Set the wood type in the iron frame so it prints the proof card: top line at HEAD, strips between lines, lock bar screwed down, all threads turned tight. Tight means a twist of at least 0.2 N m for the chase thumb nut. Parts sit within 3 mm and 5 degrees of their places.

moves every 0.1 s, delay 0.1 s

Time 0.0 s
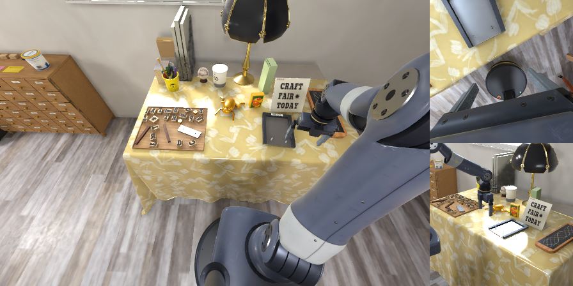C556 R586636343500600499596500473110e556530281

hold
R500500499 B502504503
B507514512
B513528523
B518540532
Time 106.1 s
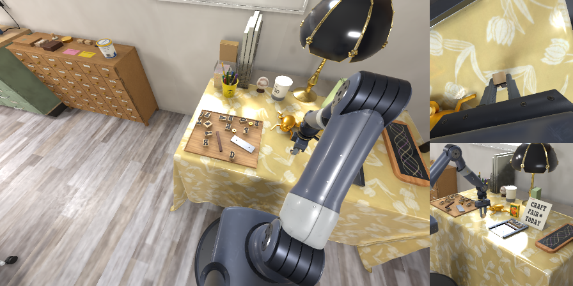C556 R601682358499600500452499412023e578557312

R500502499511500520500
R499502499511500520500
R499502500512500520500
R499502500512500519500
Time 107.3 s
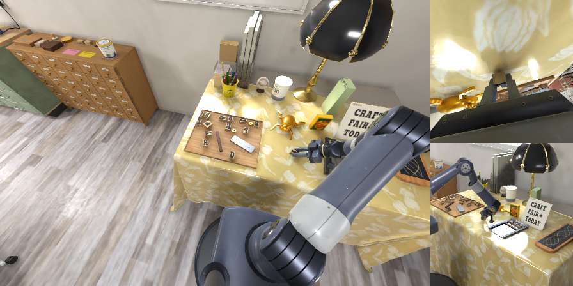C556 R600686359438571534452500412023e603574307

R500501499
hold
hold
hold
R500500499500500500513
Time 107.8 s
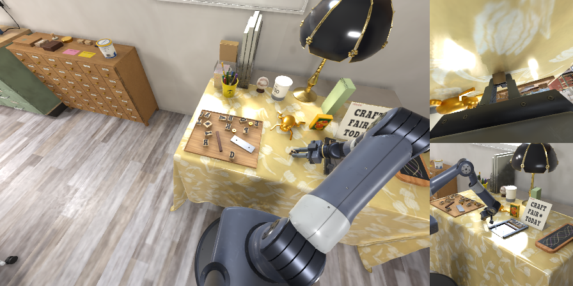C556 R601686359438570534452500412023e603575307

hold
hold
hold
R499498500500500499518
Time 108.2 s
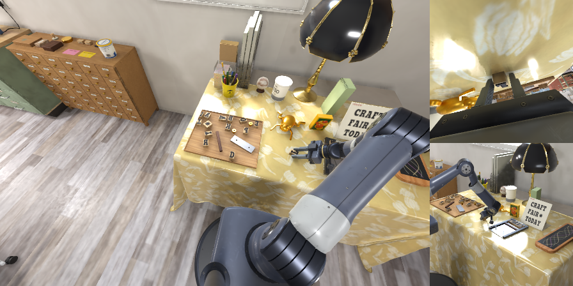C556 R601686359437570534452500412036e603575307

R499497500499500497500
R500494499497500494500
R500490499494500490500
R500487499492500485500
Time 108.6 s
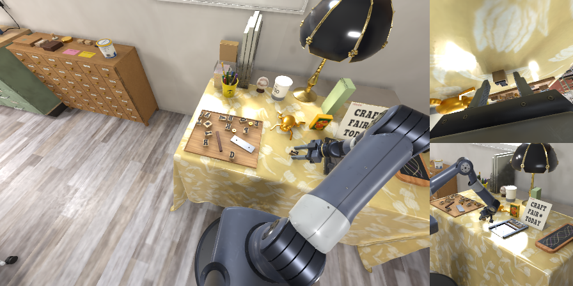C556 R601685359441574532452500412054e601572307

R500487500491499483500
R500488499491493482500
R499491499492483481500
R499494499494471480500
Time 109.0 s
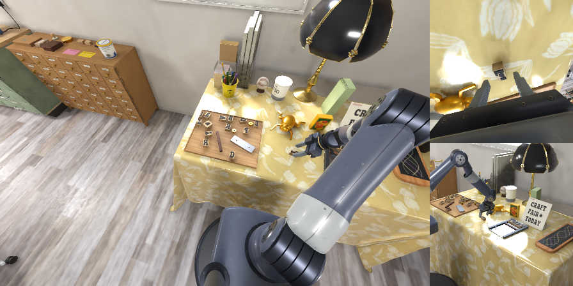C556 R601680358460590520456500410054e591561308

R500497499496459479500
R500499499499452480500
R500499500503449483500
R500499499504450487500
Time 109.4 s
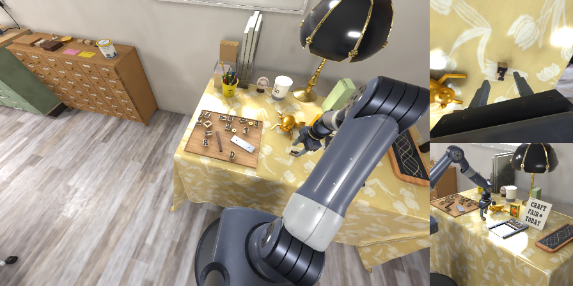C556 R601679358488599498522501402054e579556312

R500499499504452491500
R500499499503459495500
R500500499501467498500
R500500499500478500500
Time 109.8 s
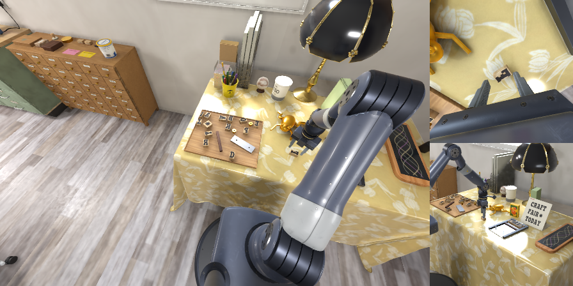C556 R601679358500600500575500434054e576555312

R500499499500488500500
R500499499500496500500
hold
hold
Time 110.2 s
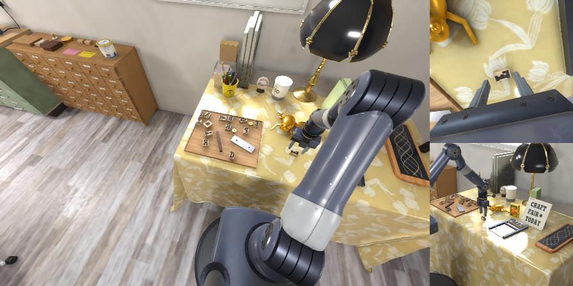C556 R601679358500600500588500452054e576554312

hold
R501503499500499500500
R501507499
R501512499
R500513499
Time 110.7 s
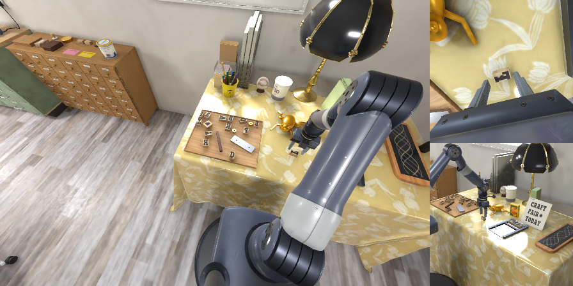C556 R601680358500600500588500453054e576556312

R500510499
R500505499
hold
R500500499
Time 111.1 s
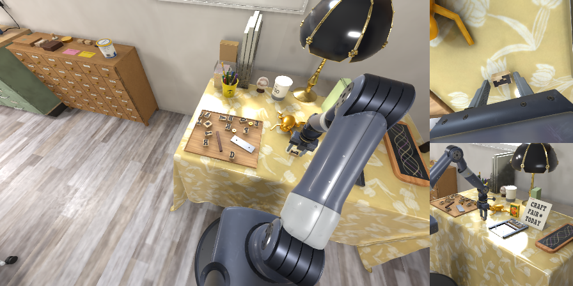C556 R601685358500600500588500452054e577558314

R500500499501500500481
hold
hold
hold
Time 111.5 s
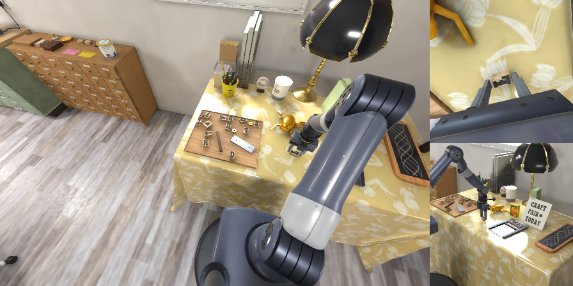C556 R601685358500600500588501452043e578558314

hold
hold
R500493499
R500486499500499500500
R501475499500498500500
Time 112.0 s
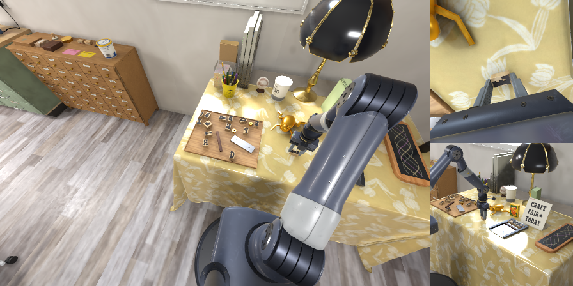C556 R601683358500600500588501453041e577558314

R505467498500496500500
R516472496500488500500
R529483493500477500500
R544493490500466500500
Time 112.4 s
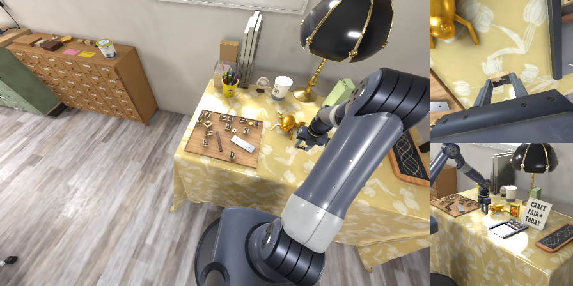C556 R608671357499600501596501471041e578552307

R555498488500457499500
R561500487500452499500
R561500487500451499500
R559500487500452499500
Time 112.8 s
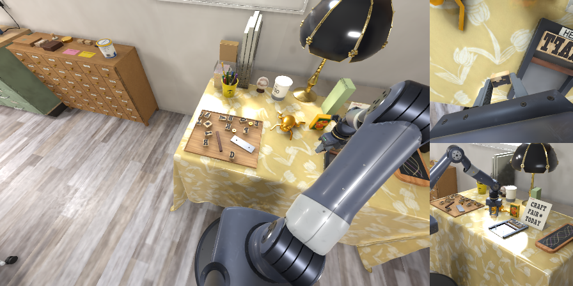C556 R630671352499600500595501530041e587556305

R557500487500454499500
R548500489500460499500
R541500491500466499500
R529499493500476499500
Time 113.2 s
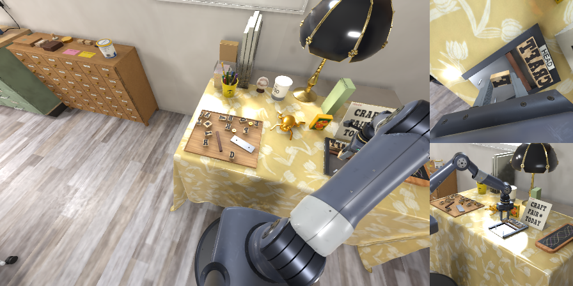C556 R654671348499600500558501582041e600565302

R519500495501483499500
R510504497501491499500
R504509499500496499500
R501508500
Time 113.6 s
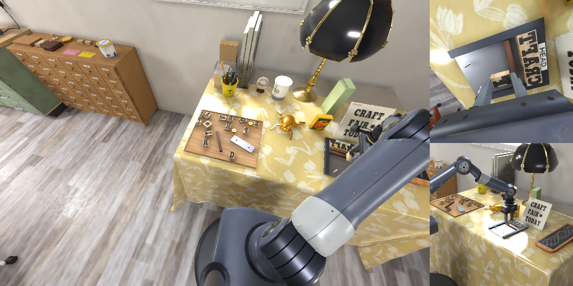C556 R661673346499600500538500592041e605570301

R499506500500500500500
hold
hold
hold
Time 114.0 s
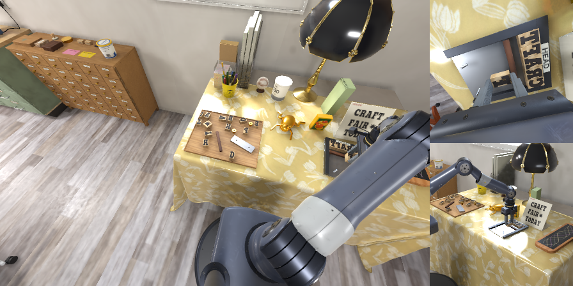C556 R661675346500600500538500593041e606572302

R500499499
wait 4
R500503499
R500507499
R500510499
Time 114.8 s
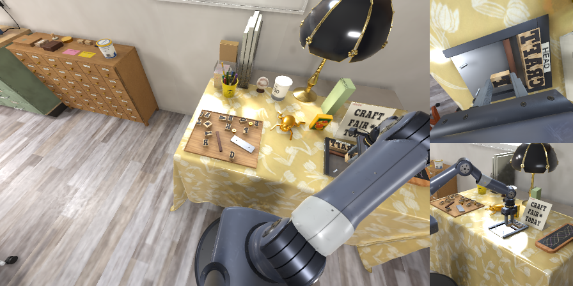C556 R662677346499600500538500593041e606572302

R500511499
R500511499
R500508500
R501504504
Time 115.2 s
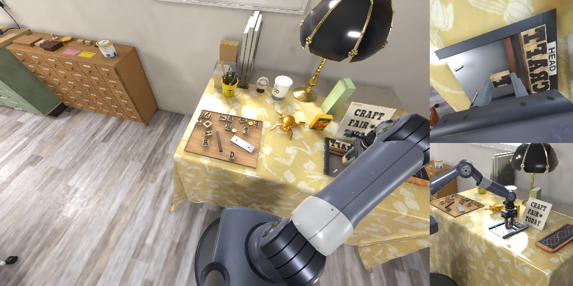C556 R662681346499600500538500593041e607575302

R502502508
R503501509
R503499509
R502499506
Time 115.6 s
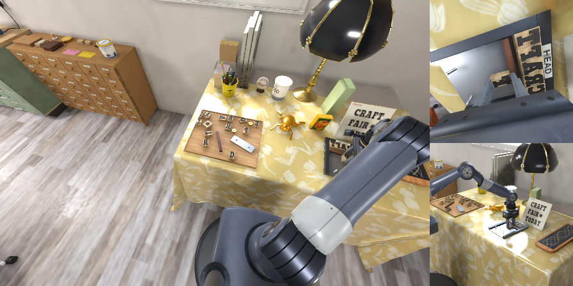C556 R663683349500600500538500593041e608579304

R501499503
R502499499
R504499496
R510499493
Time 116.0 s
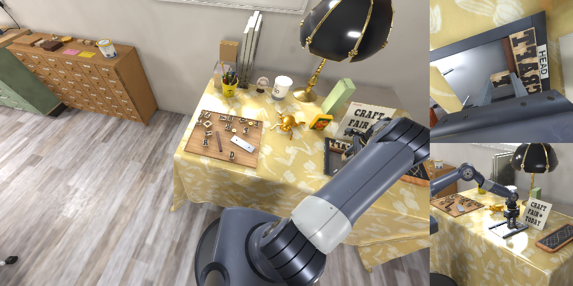C556 R665683350500600500538500593041e608580305

R516499492
R518499492
R517499492
R512499494
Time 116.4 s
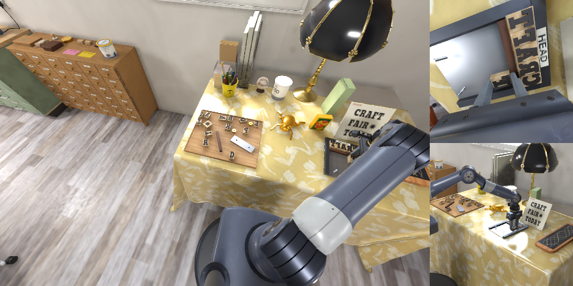C556 R672682347499600500538500593041e612585303

R507500496
R504499498
R503500499
hold
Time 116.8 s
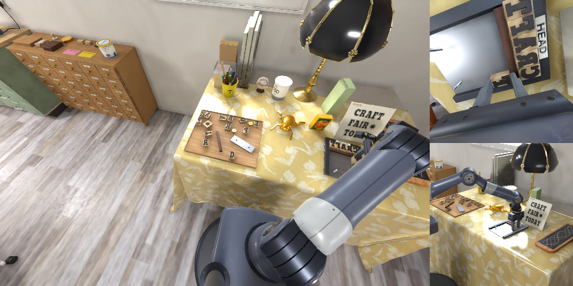C556 R675683346499600500538500593041e613586302

R502500500
hold
hold
hold
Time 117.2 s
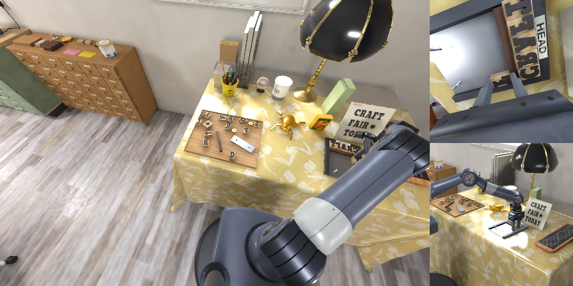C556 R675683346499600500538501593041e614588302

R501500499500500499510
R500499499500500499505
hold
R499497500
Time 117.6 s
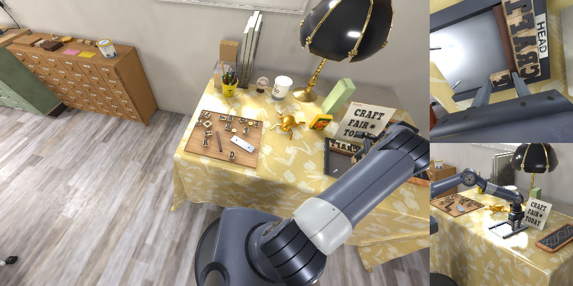C556 R675683346499600500538501593046e613587302

R499493500
R499489500
R497484500501501500500
R493481502501502500504
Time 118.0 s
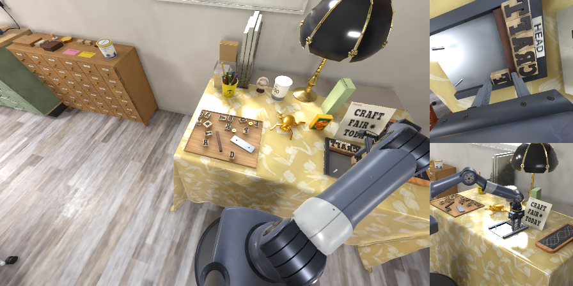C556 R675680346499600500538500593046e613586302

R481486507500505500500
R468494513500508500500
R455498519500511500500
R446499523500513500500
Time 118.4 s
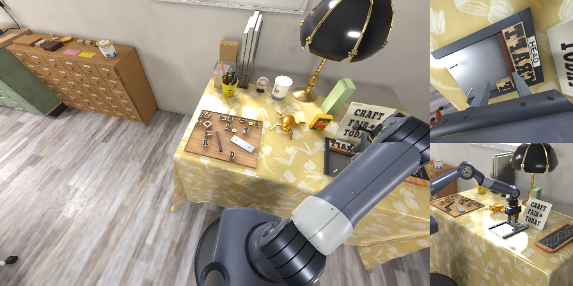C556 R662675352500600501549500587050e605575304

R440499525500514500500
R440499525500515501500
R439498526500515501500
R438499527500515501500
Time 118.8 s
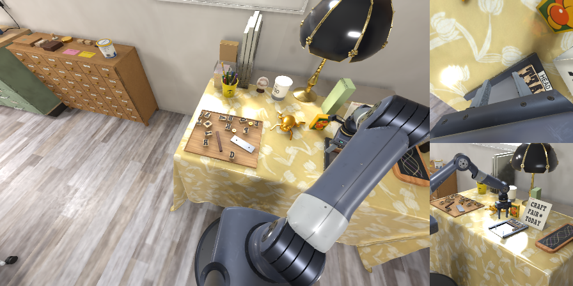C556 R639675362500600500565500576050e596568309

R440499525500514501500
R440499525500515500500
R440498526500515500500
R439499526500515501500
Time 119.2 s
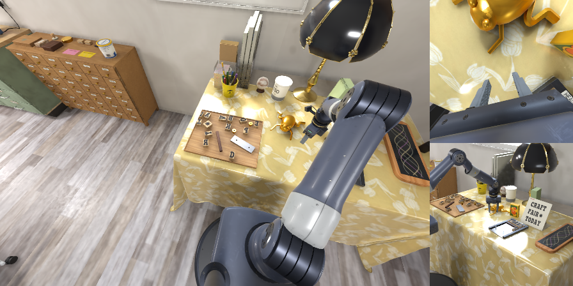C556 R612675373500600500580500560050e582563316

R438499526500515501500
R441499524500515501500
R441499525501515501500
R440499525501515501500
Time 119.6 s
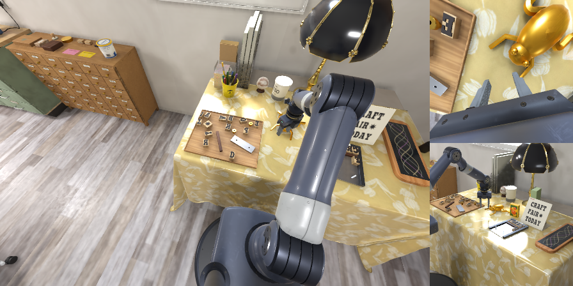C556 R582675386500600500593500537050e564563323

R439498525500514501500
R441499525500514500500
R439499525500515500500
R440499525500515501500
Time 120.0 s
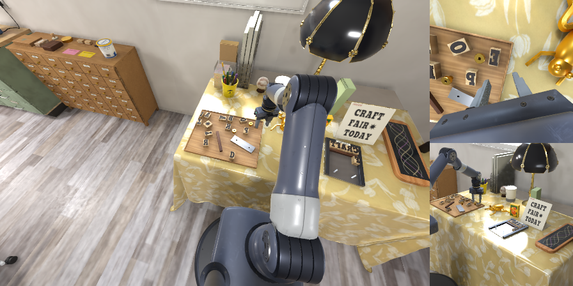C556 R559675396500600500598500518050e553566328

R440499525501515501500
R441499524501515501500
R443498523500514501500
R447499522500513501500
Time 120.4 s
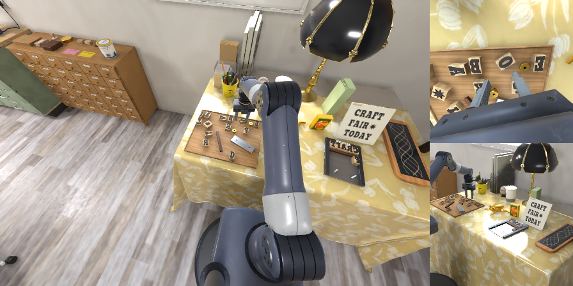C556 R530674409500600500600500493050e536577334

R453499520501512500500
R461499516500510500500
R472499511500507501500
R482500507501505501500
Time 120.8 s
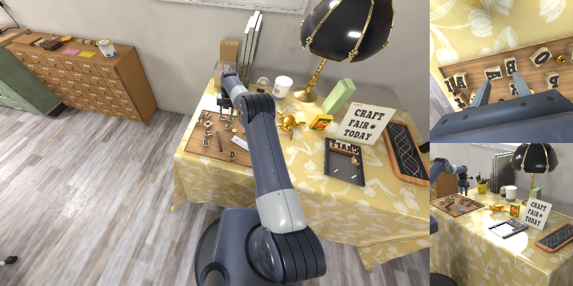C556 R513674416500600499598500478050e528587337

R491502504
R496504501
R499505500
R500504499500500500500
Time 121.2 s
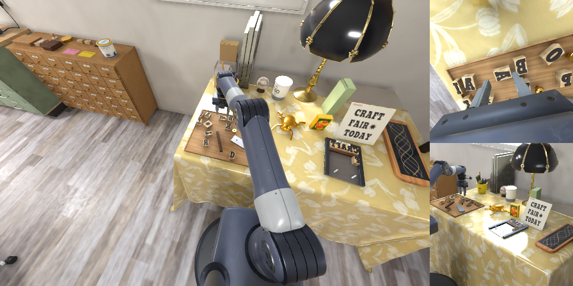C556 R509676418500600500597500475050e526593339

hold
hold
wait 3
R502498499
hold
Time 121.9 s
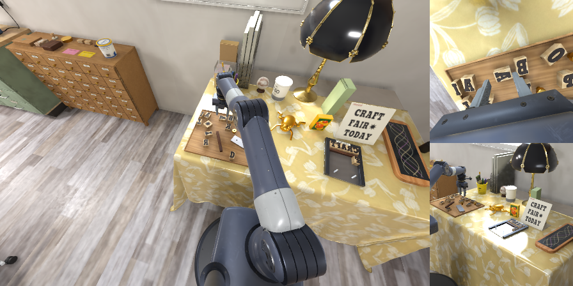C556 R509677418500600500597500475050e526593339

hold
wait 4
R501503501
R502507504500499500500
R503508504
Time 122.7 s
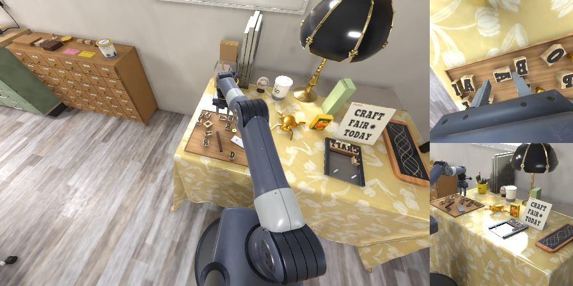C556 R510678419500600500597500475050e526596339

R503506503
hold
hold
hold
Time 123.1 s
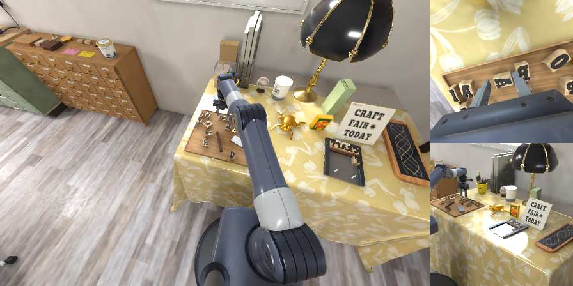C556 R510680420500600500597500476050e526600340

R500500499
hold
R500501498
R500503498
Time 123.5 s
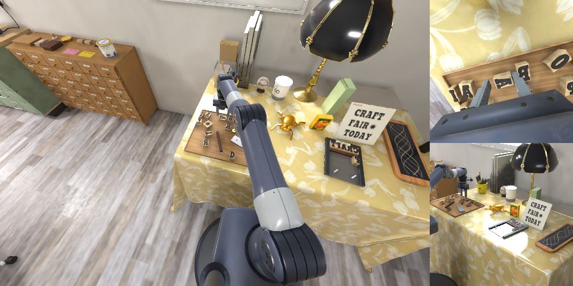C556 R510681420500600500597500476050e526600340

R500504499
R501504499
R501503499
hold
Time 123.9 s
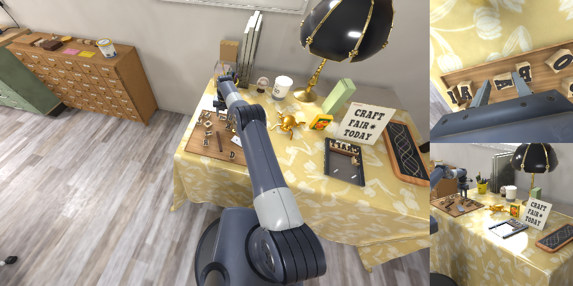C556 R510683420500600500597500476050e526601340

hold
hold
R501499499500500500485
hold
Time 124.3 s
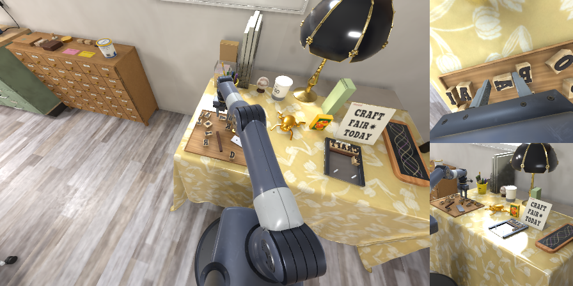C556 R510683420500600500597500476049e526601340

hold
hold
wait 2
R501499499500500500510
R501499499500500500505
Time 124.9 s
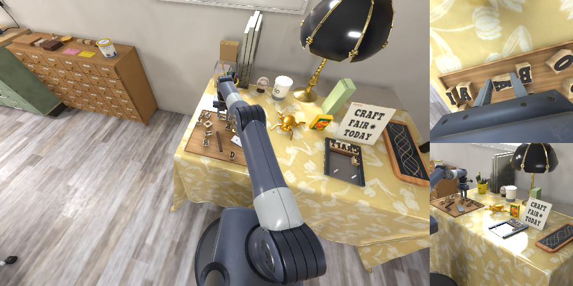C556 R510683420500600500597500476044e526601340

hold
hold
R500499499501500500489
hold
